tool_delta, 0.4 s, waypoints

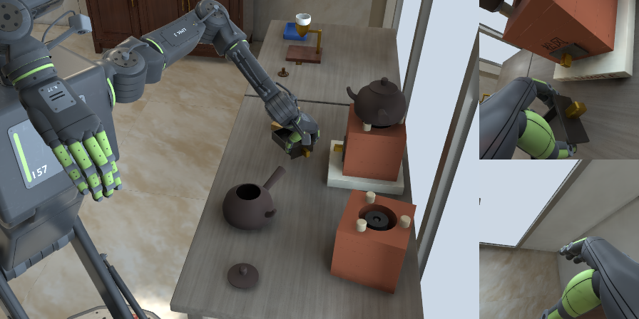R -224 480 599, 0 100 0, 75 0 -66, 96, tips 15 -12 123, 21 106 124, 4 106 125, -13 107 122, -28 104 102. L 167 901 1218, -15 95 26, -85 0 -52, 55, tips 15 -11 124, 23 -81 125, 6 -81 125, -10 -41 57, -22 -42 51. Base. Camera 984, 0 62 79, 100 0 0

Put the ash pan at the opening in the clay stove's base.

R500500500500500500500 L502523484510500534485t504458488i499520497m499519494r499499499l500500500 B500500500
